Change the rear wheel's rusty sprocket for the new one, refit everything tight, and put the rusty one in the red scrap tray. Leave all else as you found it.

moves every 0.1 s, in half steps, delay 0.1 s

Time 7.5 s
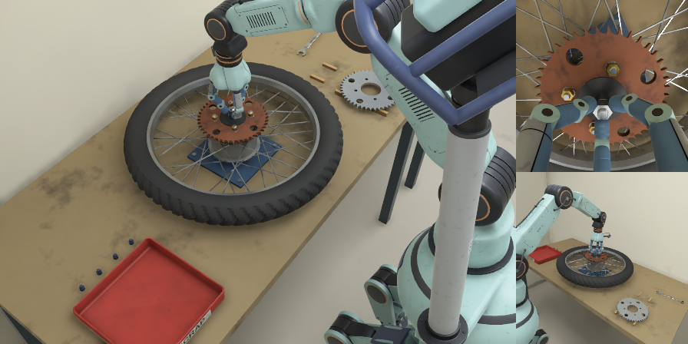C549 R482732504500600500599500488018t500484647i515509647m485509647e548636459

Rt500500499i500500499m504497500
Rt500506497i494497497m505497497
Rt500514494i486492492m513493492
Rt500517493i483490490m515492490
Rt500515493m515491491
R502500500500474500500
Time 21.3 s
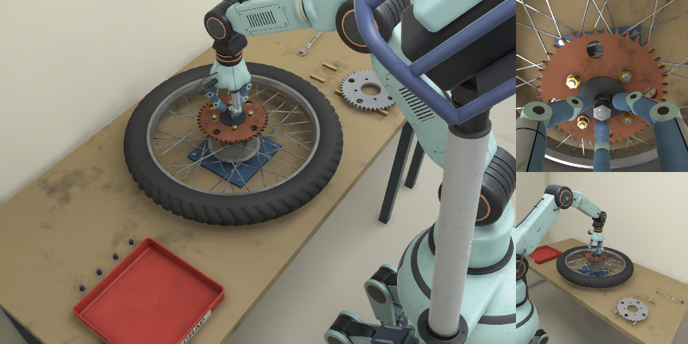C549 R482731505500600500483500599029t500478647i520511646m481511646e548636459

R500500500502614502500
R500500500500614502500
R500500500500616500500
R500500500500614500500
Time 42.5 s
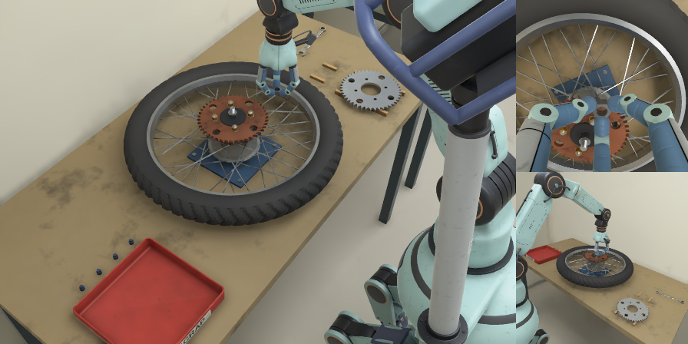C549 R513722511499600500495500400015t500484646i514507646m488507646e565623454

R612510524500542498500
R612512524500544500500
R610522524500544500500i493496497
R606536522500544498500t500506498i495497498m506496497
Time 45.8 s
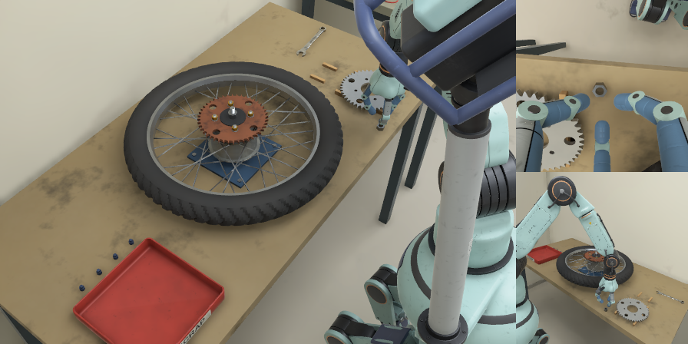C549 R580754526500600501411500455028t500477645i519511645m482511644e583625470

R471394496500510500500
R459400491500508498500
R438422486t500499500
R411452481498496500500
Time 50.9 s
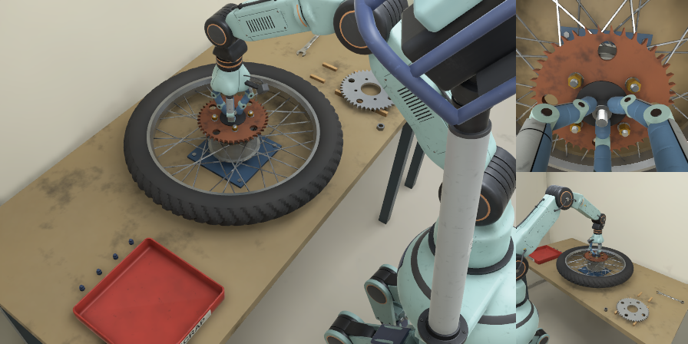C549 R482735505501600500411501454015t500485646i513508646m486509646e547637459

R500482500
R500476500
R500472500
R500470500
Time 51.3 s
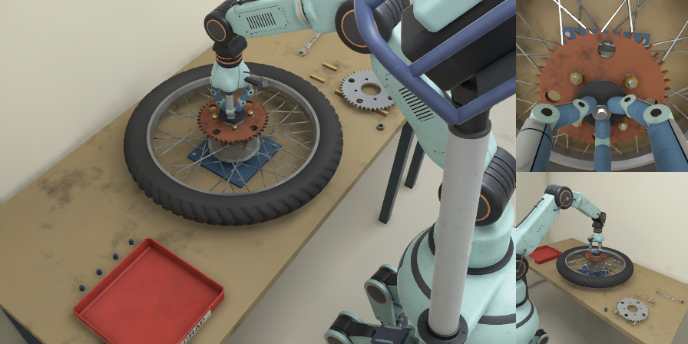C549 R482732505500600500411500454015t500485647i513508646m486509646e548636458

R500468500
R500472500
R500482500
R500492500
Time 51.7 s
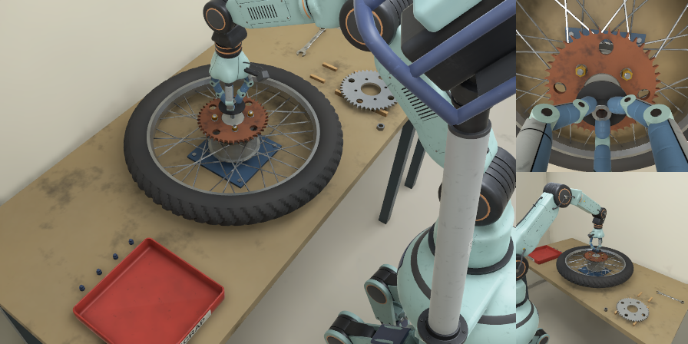C549 R482725505500600500411500454015t500485647i513508646m486509646e549634457

hold
hold
R523486507500504500500
R550476516500506500500i487491492m514489492
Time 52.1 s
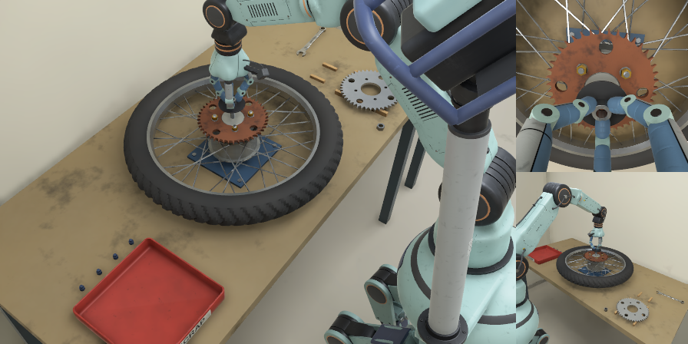C549 R482724505500600500411500454015t500485647i513508646m486509646e550634457

R580482522500506500500
R596496528500506500500
R605500533500508500500
R607502532500508498500
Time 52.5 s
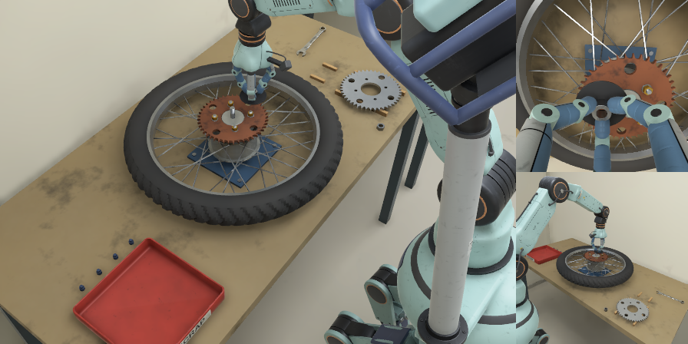C549 R498721509500600500409500458015t500485647i513508646m486509646e559627456

R609502532500508498500
R609502534500508498500
R609502532500510498500
R609502532500512500500
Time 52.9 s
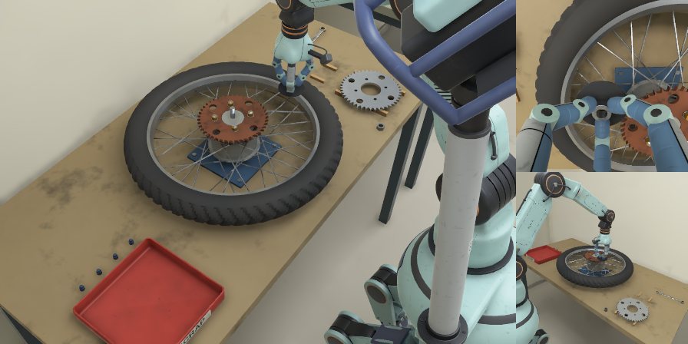C549 R522722517500600500407500464015t500485647i513508646m486508646e570621455

R607502532500512500500
R605508533500512498500i487490492m514488491
R601526529500510498500
R590550526500508498500
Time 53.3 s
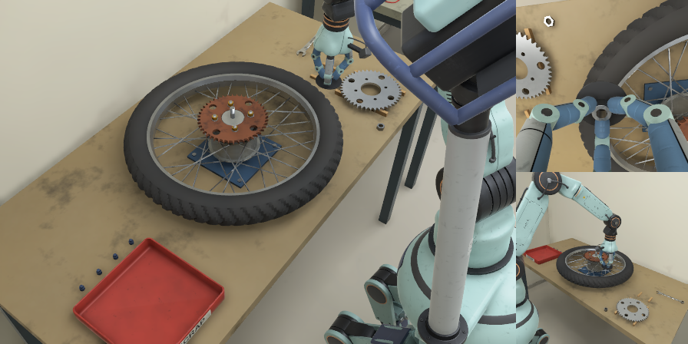C549 R545723524499600500404499473015t500485647i513508646m486508646e577619455

R563578520502502498500
R538598513502496498500
R523602507500492498500
R519596506500492500500
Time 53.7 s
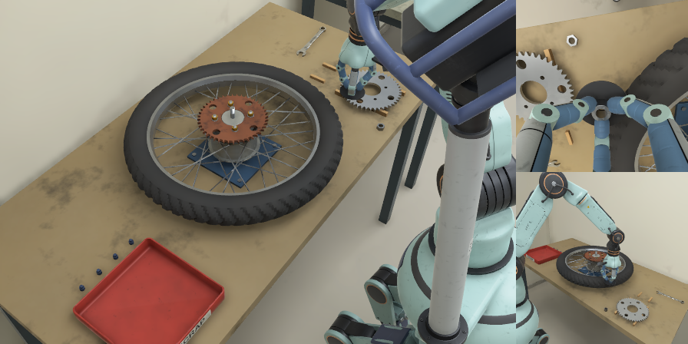C549 R560739529500600500403500475015t500484647i513508646m486508646e579622463

R515584504502494500500
R513574504502496500500
R506562501
R504550499
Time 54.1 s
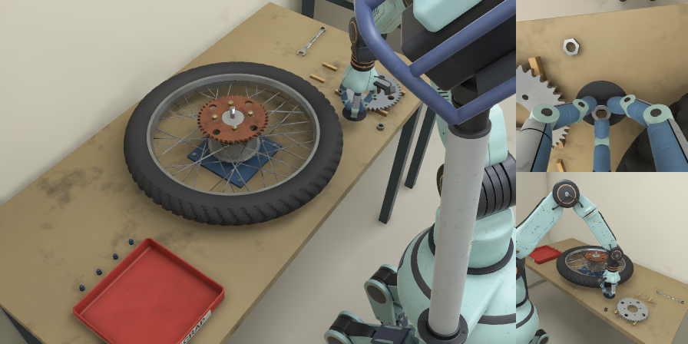C549 R564758530500600500405500470015t500484647i513508646m486508646e576630474

R502538500
R500526500
R500512500
hold
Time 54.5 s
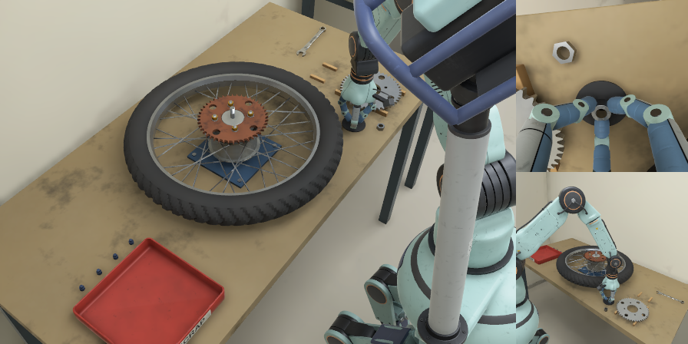C549 R564767530500600500405500470015t500484647i513508646m486508646e575635479

R500502500
Ri488489492
Rt500511495i491492494m511491493
Rt500504498i497497498m504497498
Rt500499500i501501500m499501500
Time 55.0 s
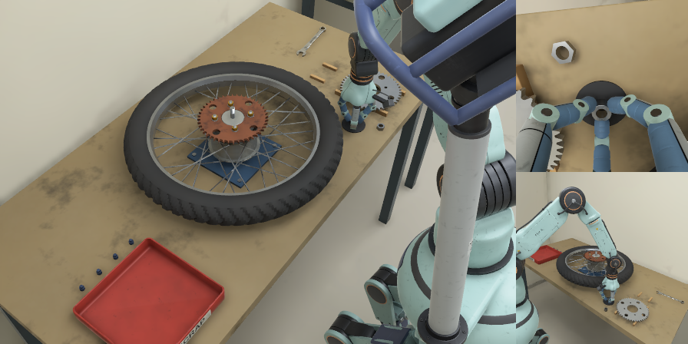C549 R565767530500600501405500470016t500485647i513508646m486508646e575635479

Rt500497500i502502500m497501500
Rt500495500i504502500m495502500
Rt500493500i506503500m495502500
Rt500493500i504502500m495503500
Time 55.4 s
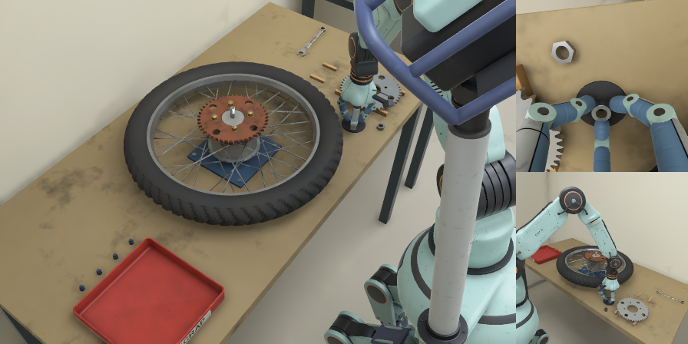C549 R564767530500600501405500470022t500481646i516510646m483510646e575635479

R500502500t500494501i503501501m495503501
R500500500
R500490500i502501501m498501501
R500478500t500505498i495497498m507496498
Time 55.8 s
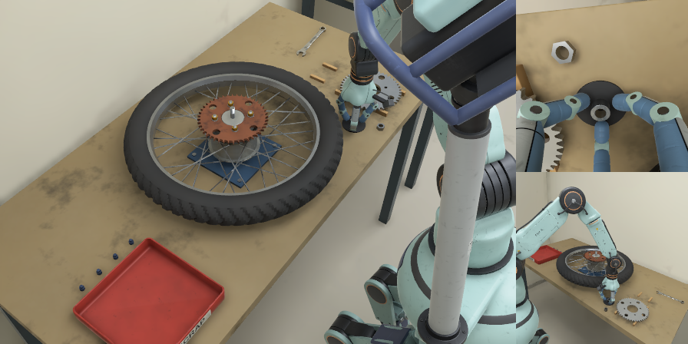C549 R564767530500600500405500470032t500475647i519511646m478512647e575635479

R500472500t500511496i488493494m514492494
R500472500t500514495i484491492m517490492
R500484500t500497502i505503502m496502502
hold
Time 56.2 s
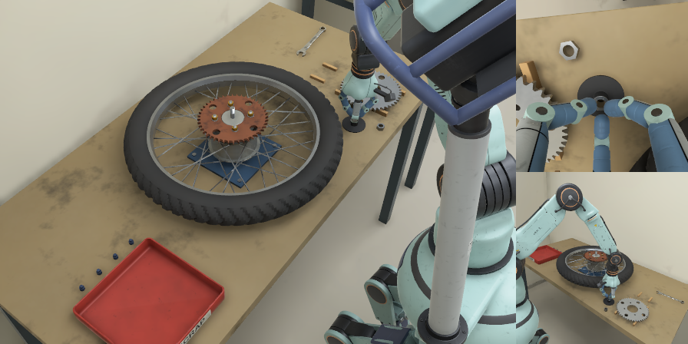C549 R565761530500600500405500470006t500486643i508505641m492505641e576632476

hold
Rm495503502
R498494500500504500500t500505500i497498501m503499501
R492472497500520500500t500505498i496497498m505497498
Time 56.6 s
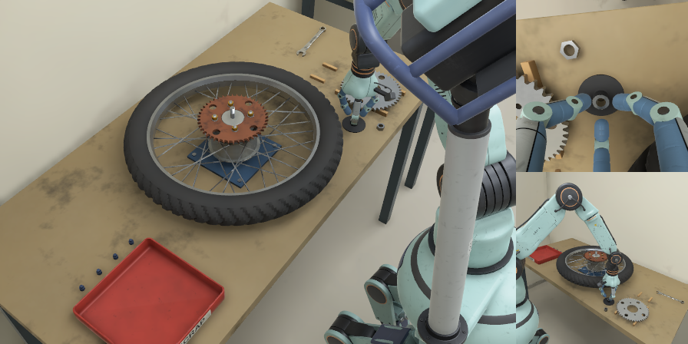C549 R564761530500600500405500470029t500477647i520511646m481511647e576632476

R481446494500542500500t500504500i497498500m504498500
R473422491500572498500t500504499i496498498m505497498
R468408490502594498500t500508497i491495496m510495495
R464398491502602498500t500502499i498499499m502499499
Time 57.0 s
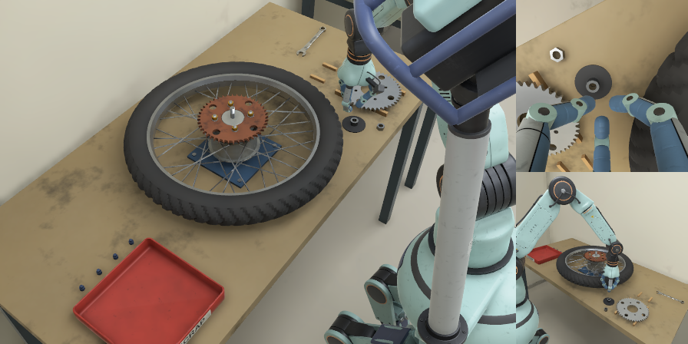C549 R560748529501600500401501511017t500484646i515509645m486508646e576627469

R460396489502604498500t500497501i502501502m497502502
R450402486502602500500
R437416482504598499500m496502502
R416448477504594499500
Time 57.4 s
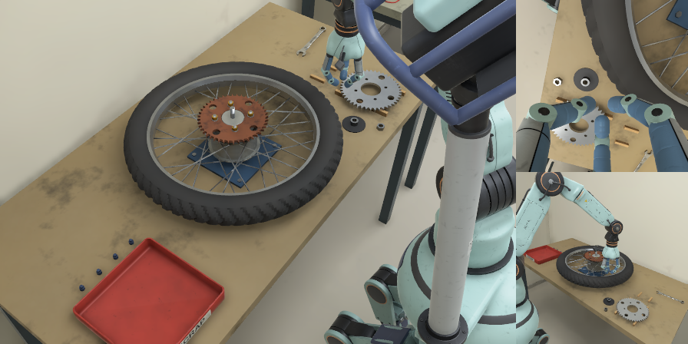C549 R550725526503600501437501578018t500483646i515508646m486508646e577620457

R397480471504592499500
R389500470504590499500
R389510470504590499500
R391514470504590501500
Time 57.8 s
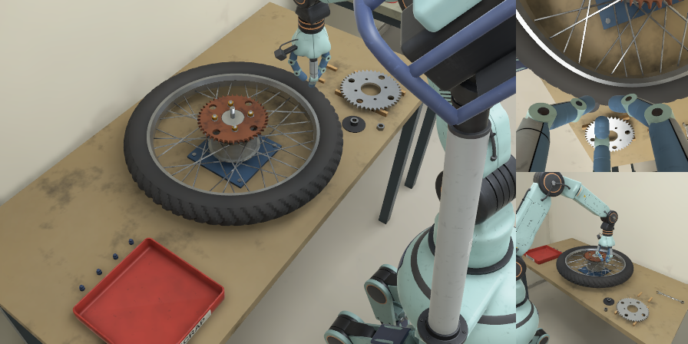C549 R528721520506600501500499600019t500482646i515509646m485509647e572620455

R389514468506592501500
R389512468506594501500
R389512470506594501500
R393512472508594501500
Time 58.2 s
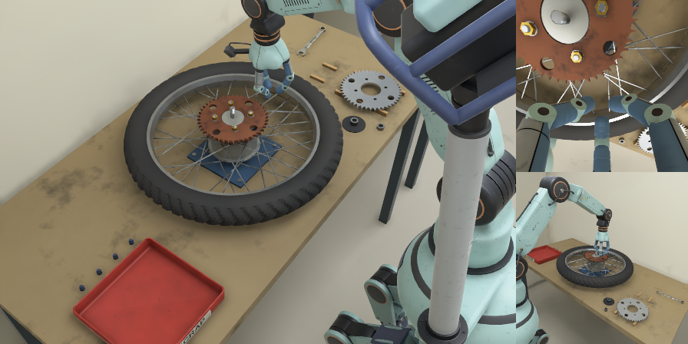C549 R503724512508600501565494576019t500482646i515509646m485509647e560627457

R397512471508596501500
R408512474510598501500
R419510478510594501500
R431510481506570501500
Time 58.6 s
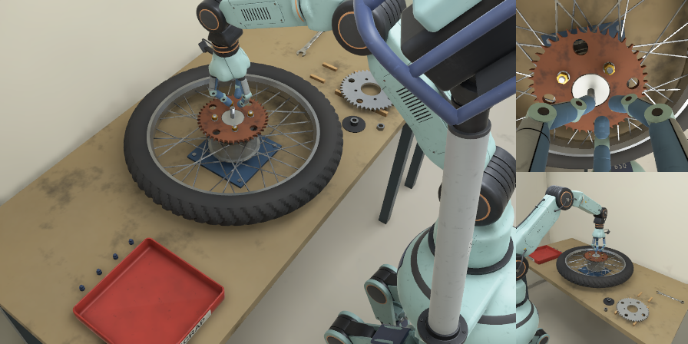C549 R482726506510600501599490513019t500482646i515509646m485509647e547637459

R446512485504540501500
R464516491502518502500
R479518495500504502500
R492512497
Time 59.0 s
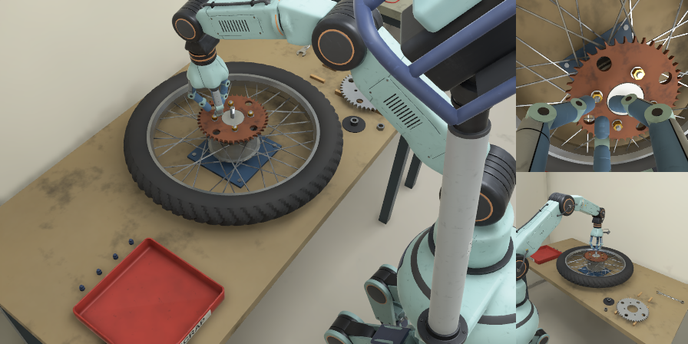C549 R471729503510599501599490486019t500482646i515509646m485509647e538646459

hold
hold
hold
R500514502
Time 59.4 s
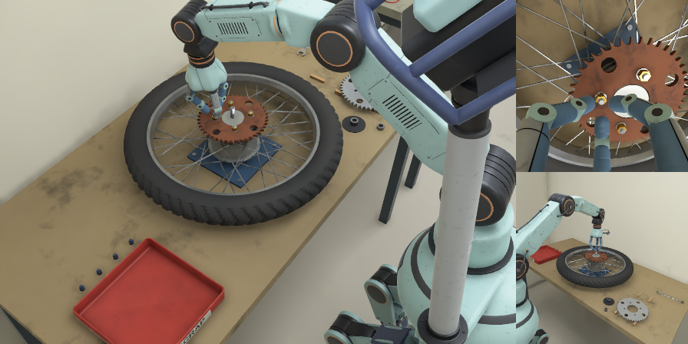C549 R471730503509600501599491487019t500482646i515509646m485509647e538647459

R502528502
R502528500
R500520500
R500510500
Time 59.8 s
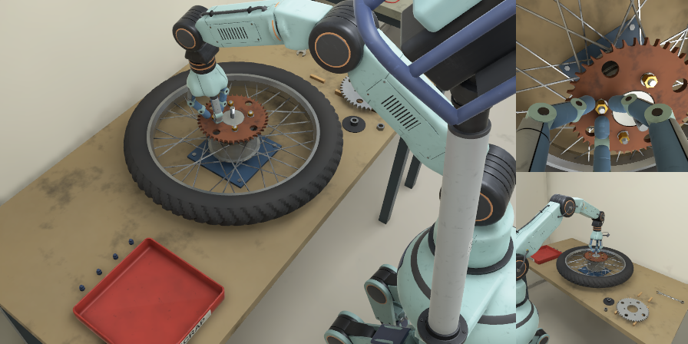C549 R471735503509600501599491487019t500482646i515509646m485509647e537648460

R502506500
hold
Rt500499501
Rt500503501i496498500m504498500
hold
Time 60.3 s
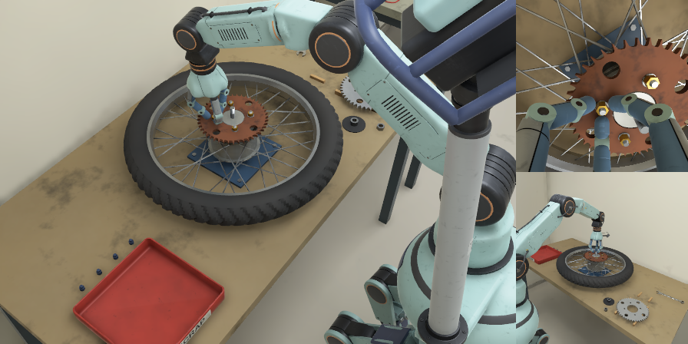C549 R471735503509600501599491487019t500483646i515509646m485509647e537648460

Rt500504501i496498500m504498500
Rt500504500i496497500m505497500
Rt500505500i499500500m501500500
Rt500505500
Rt500502499i496497498m505497498
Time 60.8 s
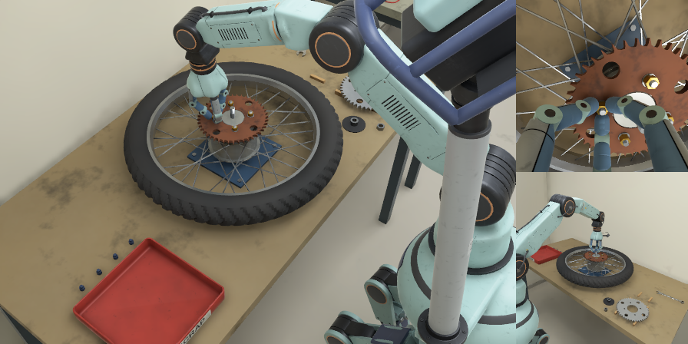C549 R471735503509600502599492487011t500487647i512507647m488507648e537648460

Rt500506496i490494494m511493494
Rt500509494i485491491m516490490
Rt500511494m516491490
R500504500500492498500m515492491
R500504500496452497500
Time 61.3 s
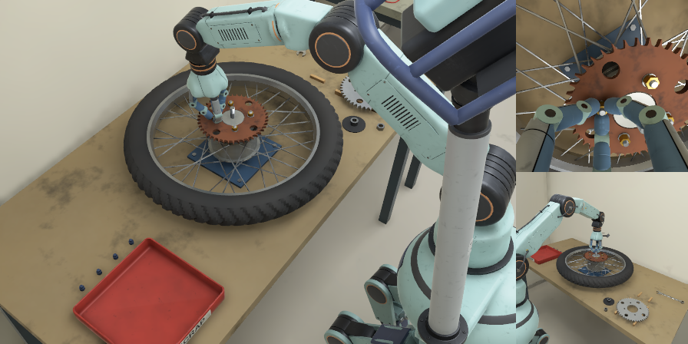C549 R471735503509600501599491487008t500488646i510506646m489506647e537648460

R502504500492412497500
R502504500490394497500
R502504500490388497500
R502504500489388495500
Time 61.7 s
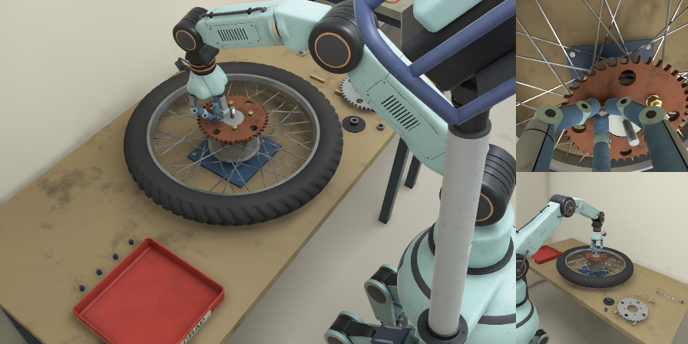C549 R471735503509600502591491540008t500489646i510506646m489505647e537648460

R502504500489388495500
R500504500487388496500
R502504500488388498500
R502504500488388498500m516494491
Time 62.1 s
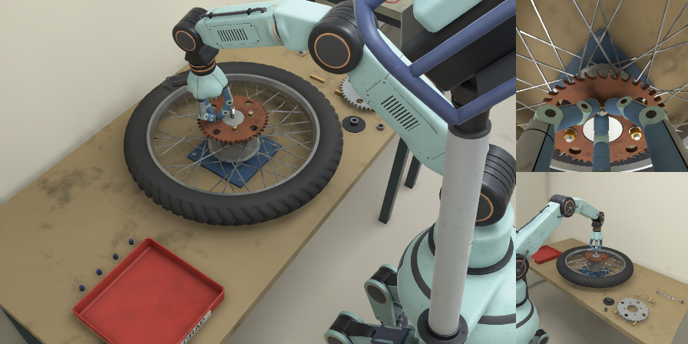C549 R471736503510600502530495595008t500489646i510506646m489505647e537648460

R502504500490386497500
R502504500490388497500i488491493
R502502500489388495500
R500502502489388495500
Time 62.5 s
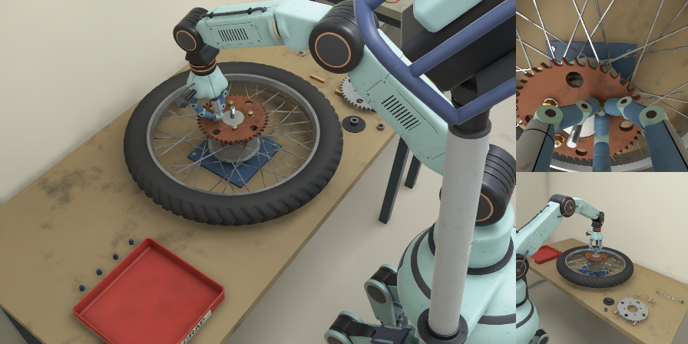C549 R471736503509600502449503586008t500488646i510506646m489506647e537648460

R500504502490386497500
R502504500488388498500
R500504500489388495500
R500504500489388495500
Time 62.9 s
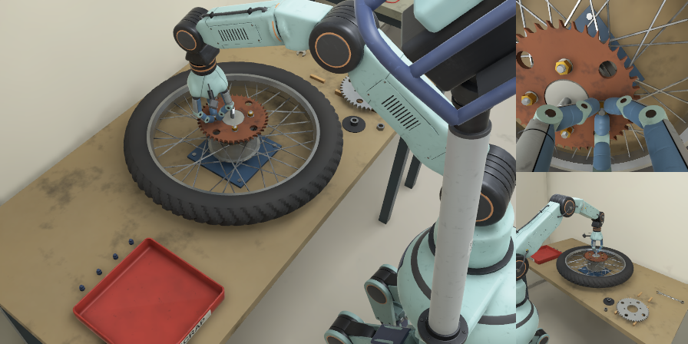C549 R471735503509600501402509519008t500488646i510505646m490506646e537648460

R502502500490388497500
R502504500490390497500
R500504500489388495500
R500504500489388495500m514493493
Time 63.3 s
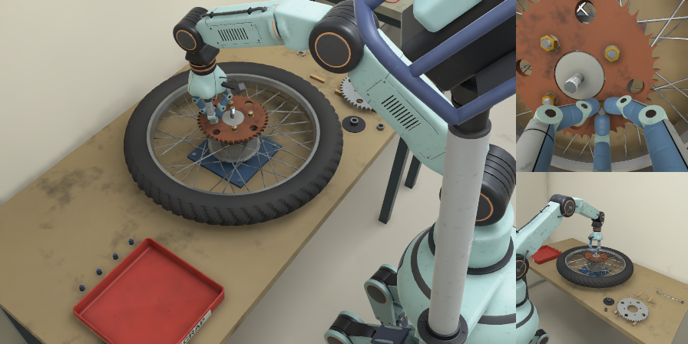C549 R471735503509600502421508439008t500488646i511505646m490506646e537648460

R502504500488388498500
R502502500488388498500
R502504500490396497500
R502504500496436499500
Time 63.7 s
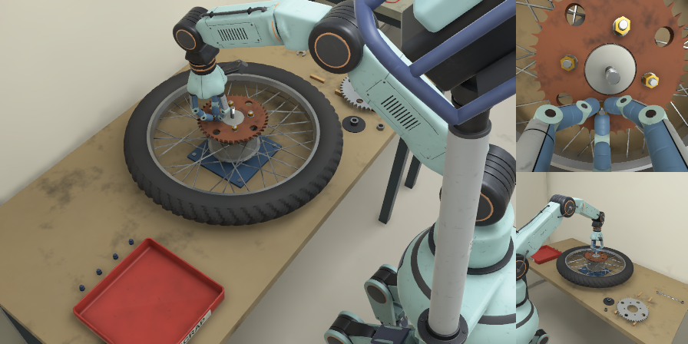C549 R471735503509600501493502400008t500488646i511505646m490506646e537648460

R502504500498476498500i486493492
hold
hold
R500502500t500508496i489495495m511495495
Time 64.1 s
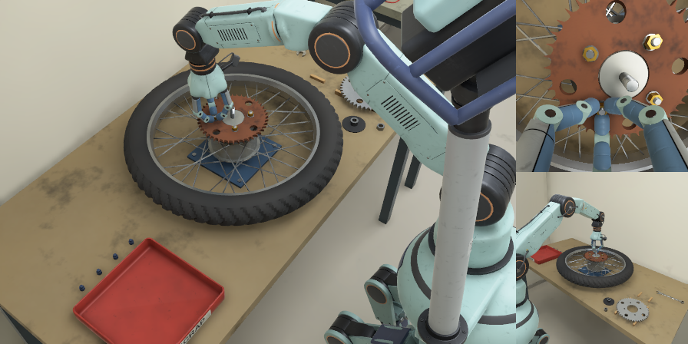C549 R471735503509600501522499402008t500488646i510506646m490506646e537648460

R500500500t500503499i496498499m504498499
R502492500t500499500i501500500m499500500
R502484500502508500500t500497500i503501500m497501500
R500486500506548501500t500496499i504502499m497502499
R500494500508590503500t500497500
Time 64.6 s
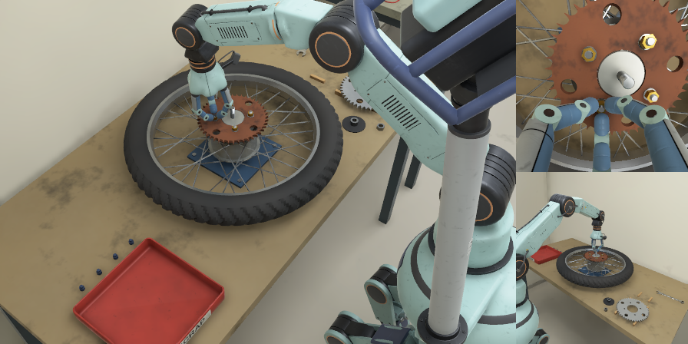C549 R471733503510600502515500401012t500486646i512506647m488507647e537647460

R500498500510610503500t500498500m498502500
R500500500510614503500i501501500m498501500
R500500500510616503500t500499500m499501500
R500500502510614503500
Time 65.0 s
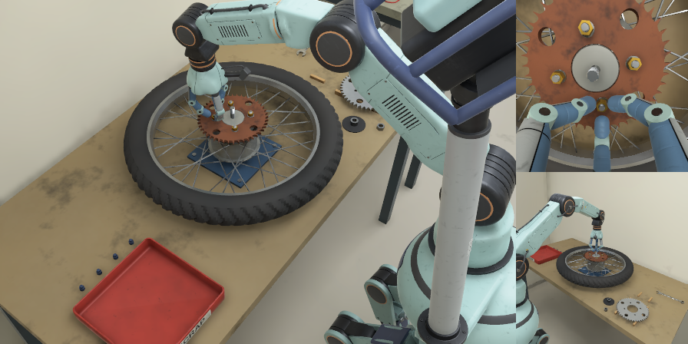C549 R471733503509600501438507422018t500483646i515508646m485508646e537647460

R500500500512616502500
R500500500510614503500
R500500500510614503500
R500500500510614503500
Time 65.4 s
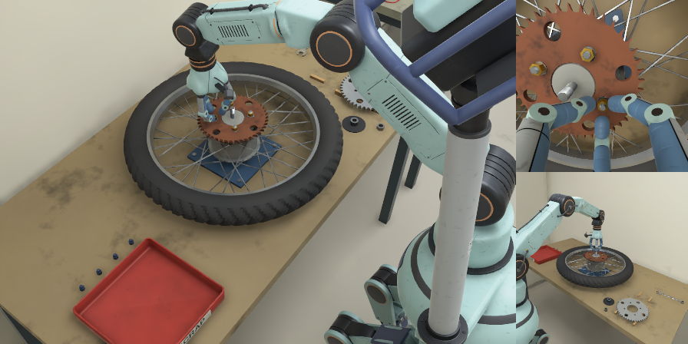C549 R471733503509600501400509498018t500483646i515508646m485509646e537647460

R500500500510614503500
R500500500510616503500
R500500500510614503500
R500500500512614502500
